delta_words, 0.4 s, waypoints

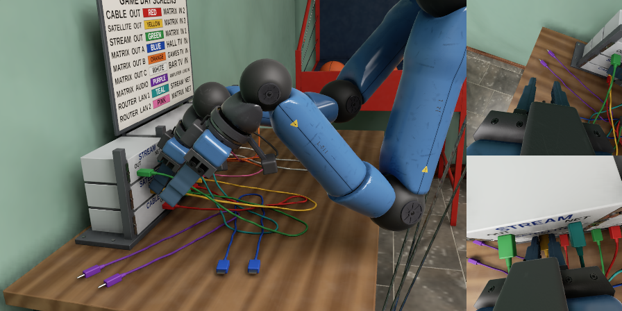R -177 350 934, -57 80 18, 31 1 95, 19. L -109 272 694, -67 73 9, 14 0 99, 32. Base. Camera 446, -2 30 95, 100 6 0

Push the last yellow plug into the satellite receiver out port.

R right 3 near 1 tipaway 0 open 15 L right 1 up 1 tipaway 0 B500500500
